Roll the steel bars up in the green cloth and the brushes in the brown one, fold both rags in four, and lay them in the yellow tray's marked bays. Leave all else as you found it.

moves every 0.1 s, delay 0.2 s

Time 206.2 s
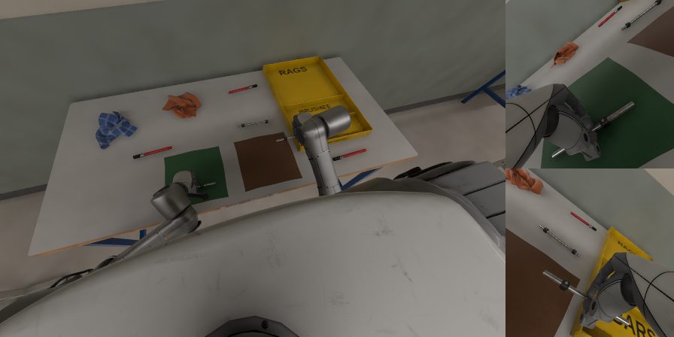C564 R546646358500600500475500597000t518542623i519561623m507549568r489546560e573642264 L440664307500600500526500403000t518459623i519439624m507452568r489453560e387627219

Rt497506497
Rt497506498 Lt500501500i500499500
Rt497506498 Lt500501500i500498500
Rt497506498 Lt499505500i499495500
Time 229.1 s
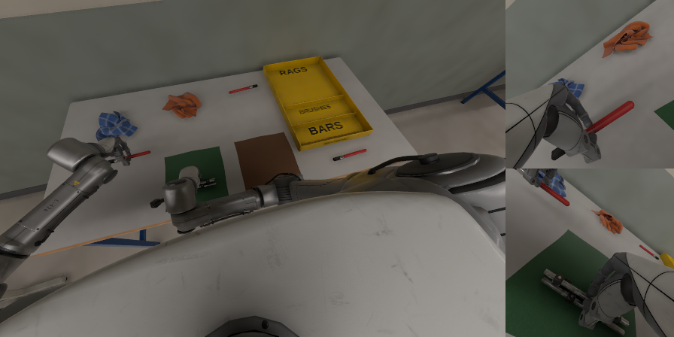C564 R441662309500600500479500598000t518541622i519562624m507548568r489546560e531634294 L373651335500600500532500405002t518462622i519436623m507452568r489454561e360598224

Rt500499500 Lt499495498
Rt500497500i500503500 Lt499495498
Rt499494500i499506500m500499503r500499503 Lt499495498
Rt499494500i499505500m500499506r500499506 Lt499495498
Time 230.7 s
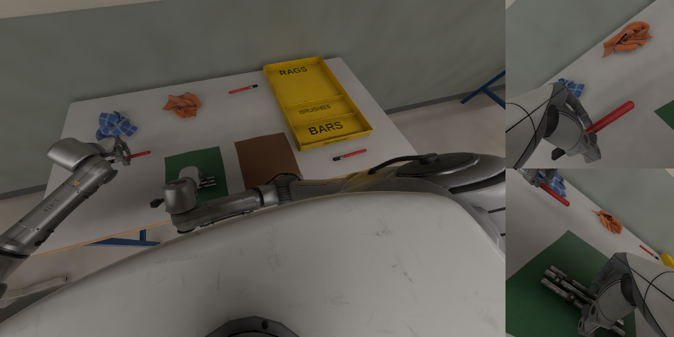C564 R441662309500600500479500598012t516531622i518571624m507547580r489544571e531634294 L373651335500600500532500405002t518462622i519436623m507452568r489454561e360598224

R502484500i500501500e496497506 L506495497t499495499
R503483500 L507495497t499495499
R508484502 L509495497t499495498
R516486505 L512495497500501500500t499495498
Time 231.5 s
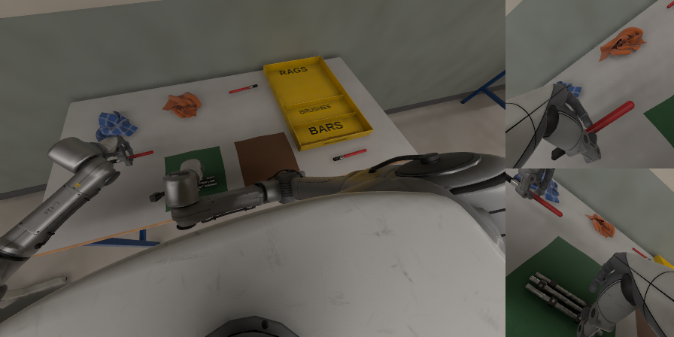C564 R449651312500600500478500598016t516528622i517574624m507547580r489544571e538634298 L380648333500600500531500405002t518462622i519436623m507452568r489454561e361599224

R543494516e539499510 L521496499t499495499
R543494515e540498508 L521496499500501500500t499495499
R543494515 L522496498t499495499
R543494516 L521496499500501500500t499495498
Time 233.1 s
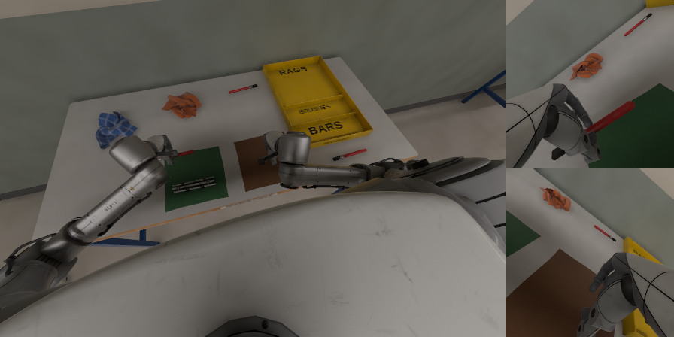C564 R520644335500600500475500597016t516528622i517574624m507547580r489544571e609621288 L424644332500600500527500404002t518462622i519436623m507452568r489454561e377617242

R505500499e491510483 L502499499t499495498
L499500500t499495498
Lt499495499
Lt499495499
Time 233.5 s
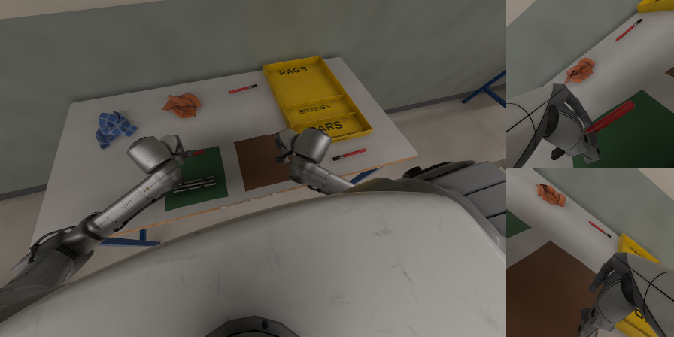C564 R527644336499600500474500597016t516528622i517574624m507547580r489544571e606628274 L430644332500600500526500404002t518462622i519436623m507452568r489454561e380618244

Lt499495499
R499499498 L500499498t499495498
Lt499495498
L499500499t499495498
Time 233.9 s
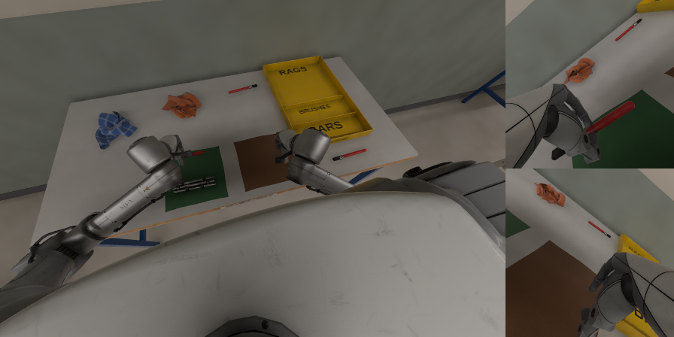C564 R527644336500600500474500597016t516528622i517574624m507547580r489544571e605628274 L430644332500600500526500404002t518462622i519436623m507452568r489454561e379618244

Lt499495498
Lt499495498
R502499499e492506491 L503499499t499495498
R514498501e465525457 L515499499t499495499
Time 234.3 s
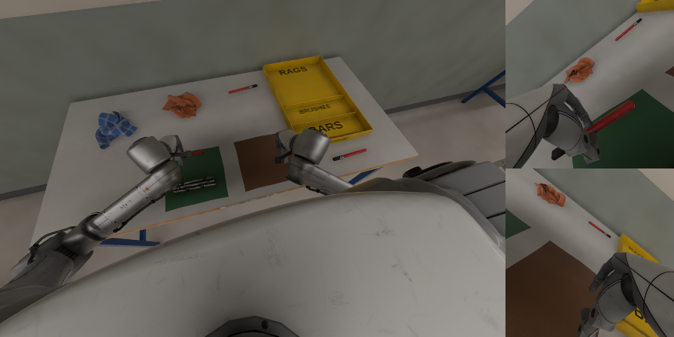C564 R527644336500600500474500597016t516528622i517574624m507547580r489544571e605628274 L430645332500600500526500404002t518462622i519436623m507452568r489454561e379618244

R527498504500499500500e434537431 L527499499t499495499
R537499505e410535432 L534499498t499495499
R540500505e396525453 L535500498t499495498
R541501504501500498500e388515478 L536501500500501500500t499495498
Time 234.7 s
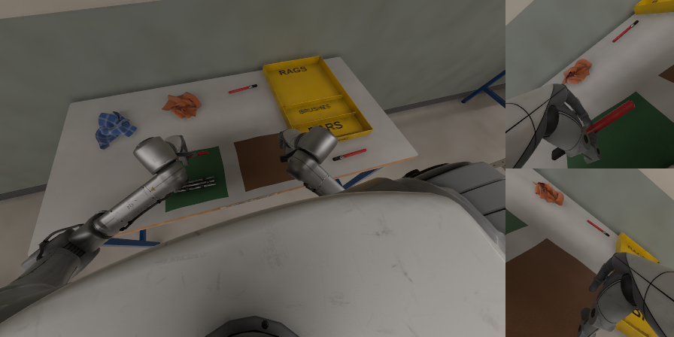C564 R534644338499600499473500596016t516528622i517574624m507547580r489544571e582640252 L438645332500600500526500404002t518462622i519436623m507452568r489454561e386621248

R542502504501499498500e420506500 L539500500t499495498
R544501505500499498500e492501508 L542500499500501500500t499495498
R547500506500499498500e553497504 L544500499t499495498
R549499506e579491498 L546499499500501500500t499495498
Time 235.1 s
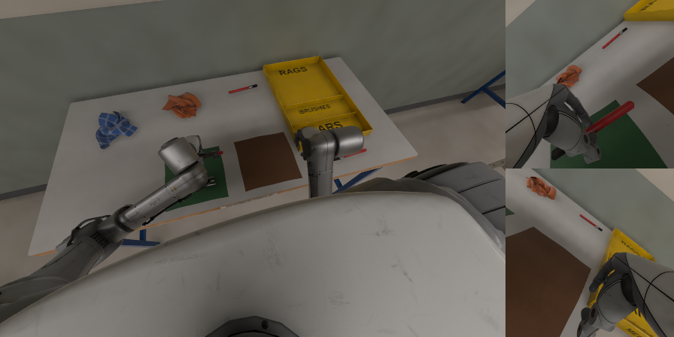C564 R551644340498600500472499596016t516528622i517574624m507547580r489544571e556643248 L454645332501600500526500403002t518462622i519436623m507452568r489454561e398626256

R546500505500499500500e577486494 L545500498t499495499
R542500505e558485495 L542501498t499495499
R538501504 L539503497t499495499
R536502504501500500500 L539504496500501500500t499495498
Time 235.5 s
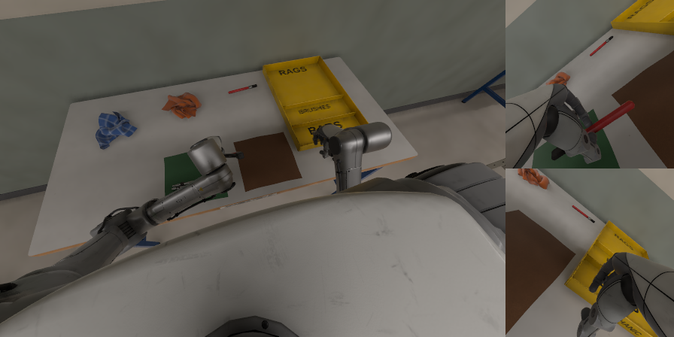C564 R569644343500600499470501595016t516528622i517574624m507547580r489544571e584639246 L471646332500600500525500403002t518462622i519436623m507452568r489454561e410629263

R534503502 L539505495t499495498i501505497
R533503502 L539505495t499495498e531503509
R533503502 L539506494t499495498e530502508
R533503502 L538506494t499495498e531501506
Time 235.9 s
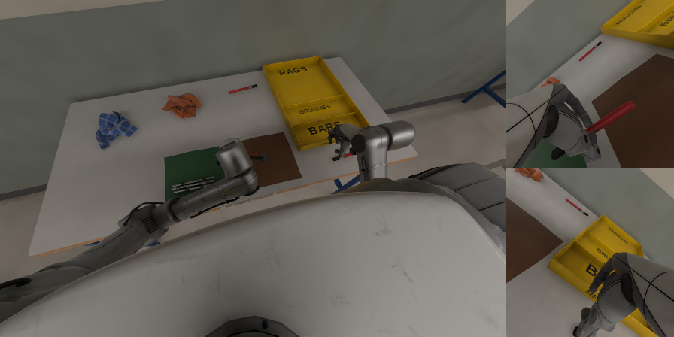C564 R585646344500600500470500595016t516528622i517574624m507547580r489544571e593635245 L488648331500600500524500403002t518462622i519436623m507452568r489454561e425631267

R532503502 L538506495t498495498e532500504
R531503502 L538506495t498495498e530498506
R530504502 L536506495t498495499e523493514
R526506501 L532507495t498495499e515488521
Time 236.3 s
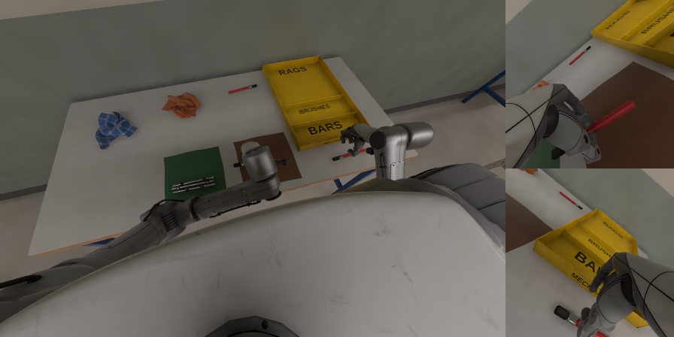C564 R599648346499600500470500595016t516528622i517574624m507547580r489544571e599632244 L505651329500600500524500403002t518462622i519436623m507452568r489454561e437631269

R519508500 L523508496t498495499e507487521
R512511500 L513510497t499495498e502489516
R505512499 L506510498t499494498e498492511
R501512499 L502510499t499494498e497495508
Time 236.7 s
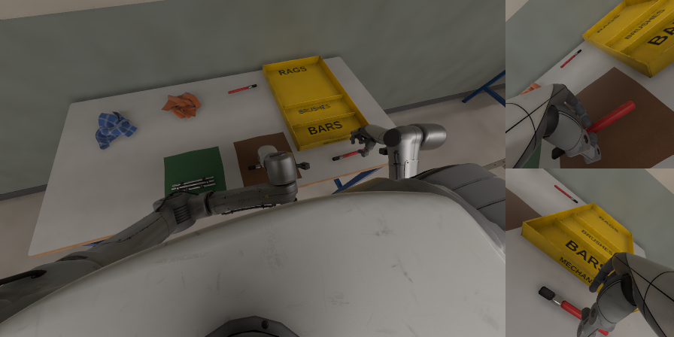C564 R608651347499600500470500595016t516528622i517574624m507547580r489544571e602630244 L516654327499600500524500403002t518462622i519436623m507452568r489454561e441626277

R500510499 L500508499t499495498e496496507
R500507499 L499505499t499495498e497496506
L499502499t499495498e498496504
Lt499495499
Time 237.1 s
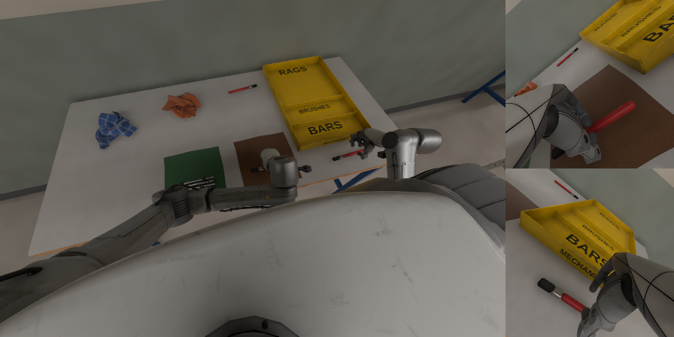C564 R610656347500600500470500595016t516528622i517574624m507547580r489544571e601631243 L518658327500600500524500403002t518462622i519436622m507452568r489454561e440624280

Lt498495499i500504499
Lt499495499
Lt499494498
R499499499 Lt499494498i501506498
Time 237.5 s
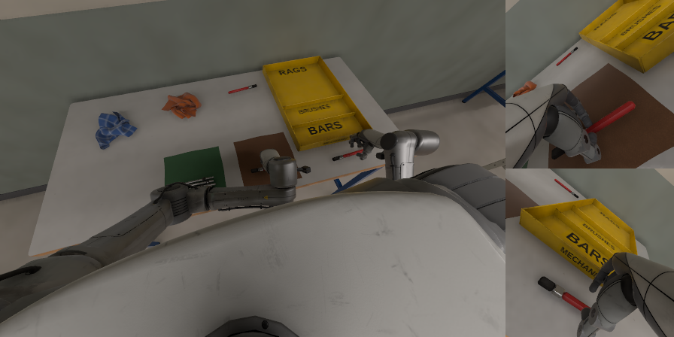C564 R610657347500600500470500595016t516528622i517574624m507547580r489544571e601631243 L518659327500600500524500403002t518462622i519436623m507452568r489454561e439624280

L499499499t499494498
R498498499 Lt499494498
L499499499t499494498
Lt499494498
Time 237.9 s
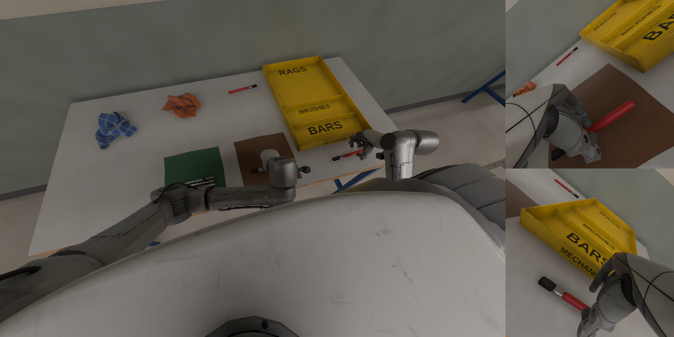C564 R609657347500600500470500595016t516528622i517574624m507547580r489544571e600631243 L518659327500600500524500403002t518462622i519436623m507452568r489454561e439624280

L499499499t499494498
R500499499 Lt499494498
R500501499 L499500499t498494498
R499503499 L499501499t498494498e499496505
R498507499 L499503499500499500500t498494498e498494508
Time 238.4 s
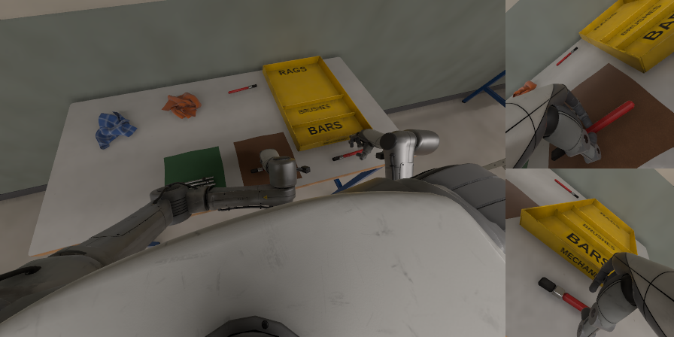C564 R609657347500600500470500595016t516528622i517574624m507547580r489544571e600631243 L518659327500600500524500403002t518462622i519436623m507452568r489454561e439624280

R498510499 L499505499t498494498e497494508
R498511499 L498506499t498494498e498497505
R498511499 L498506499t498494498e499499502
R498510498 L499506499t498494498
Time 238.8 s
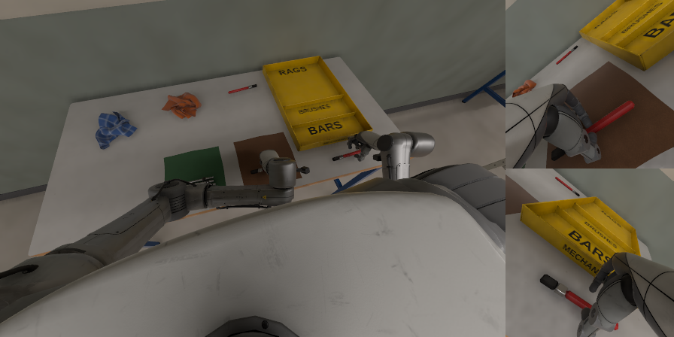C564 R609661347500600500470500595016t516528622i517574624m507547580r489544571e599632242 L517661327500600500525500403002t518462622i519436623m507452568r489454561e438622282

R499508498 L500505499t498494498
R500506499 L500504499t498494498
R500504499 L499502499t498494498
L499501499t498494498
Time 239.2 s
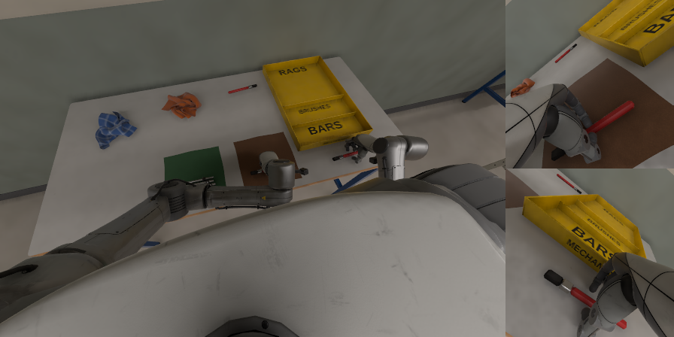C564 R609665347500600500470500595016t516528622i517574624m507547580r489544571e597632242 L517664327500600500525500403002t518462622i519436623m507452568r489454561e438622282

Lt498494498
Lt498494498
Lt498494498
Lt498494498
Rt500503500i500497500 Lt499497499i500503499
Rt501505500i501496500 Lt500501500i500500501
Li500499500
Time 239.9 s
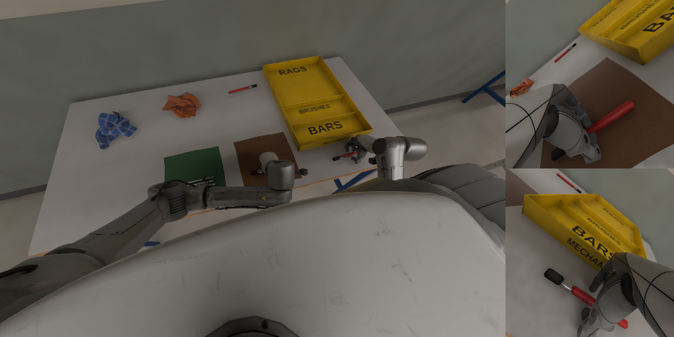C564 R609665347500600500470500595016t516528622i518574623m507547580r489544571e597633242 L517665328500600500525500403002t518462622i519436623m507452568r489454561e437622282

Rt501504500i501496500 Lt500501500
R499500499t501504500i500496500 Lt500501500i500499499
Rt501504501i500496501 Lt500502500i500498500
Rt501504500i500496501 Lt499506500i499495500m500500501r500501501
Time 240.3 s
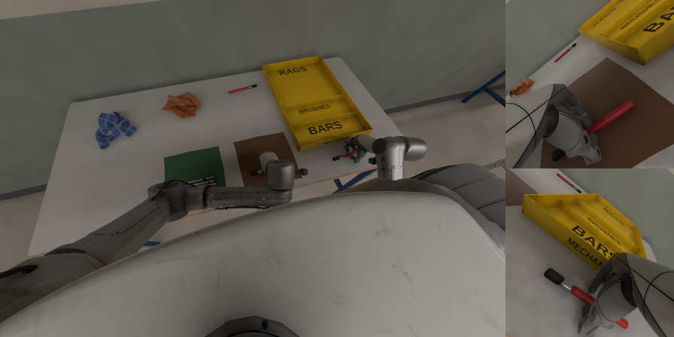C564 R609665347500600500470500595009t517533622i519570623m507547580r489544571e597633242 L517664327500600500525500403004t517463623i518434624m507452568r489454561e437622282

Rt501505500i500496501 Lt499507500i499494500m500501506r500502505
Rt501505500i500495500 Li499496500m500502508r500503507
Rt500502500i500498500 Lm500502508r500502507
Rt500502499i500497499m500500499 Lm500500506r500501506
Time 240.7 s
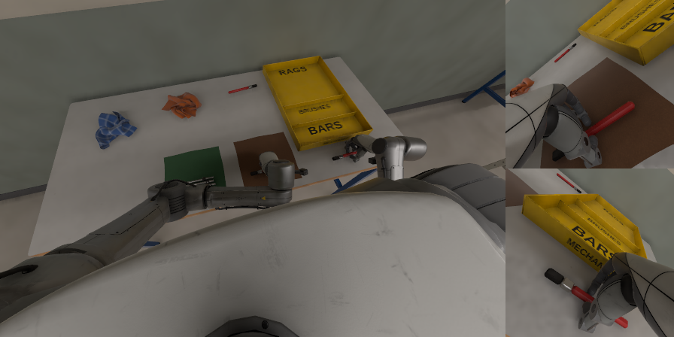C564 R609665347500600500470500595002t518538622i518566624m507547580r489544571e597633242 L517664328500600500525500403012t516469623i518429624m507452571r489455563e438622282

Rt500505498i501495498m500500497r500500497 Lm500499504
Rt500505498i501494498m500500496 Lm500499503
Rt500506498i501494498r500500497
R500500498t500506498m500500497r500500497
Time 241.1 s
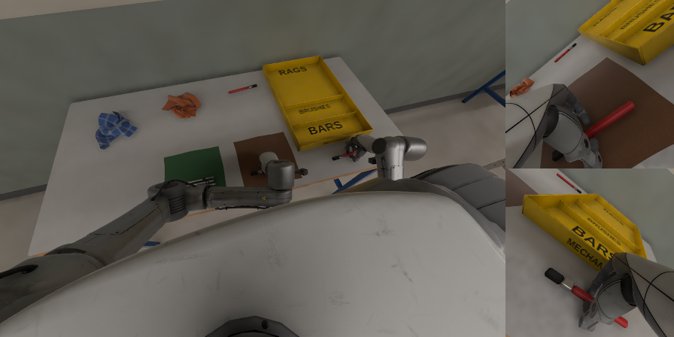C564 R609665347500600500470500595001t518539622i519565623m507547578r489544570e597633242 L517664327500600500525500403014t516471623i518428624m507453579r489457571e437622282

Rt500506498m500500497r500500497
Rt500505498m500500497r500500497
R500499498t500505498m500500497r500501497 L500498499
R500497498 L500496499
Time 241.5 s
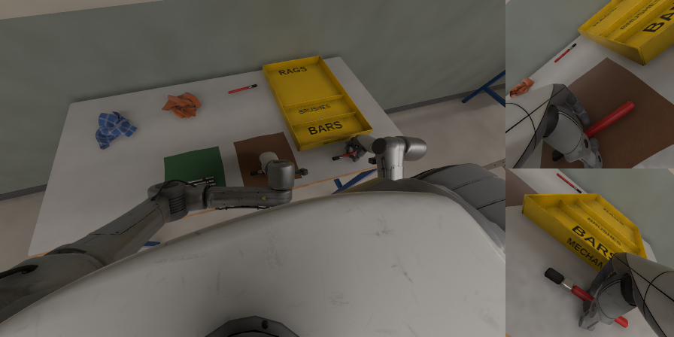C564 R609665347500600500470500595001t518539622i519565623m507547574r489544566e597633242 L517664327500600500525500403014t516471623i518428624m507453580r489457571e438622282

R500494499t500505498m500500497r500501497 L499492499
R499491499 L499489499
R499488499t500505498m500500497r500501497 L499488499
R499487499 L500487498
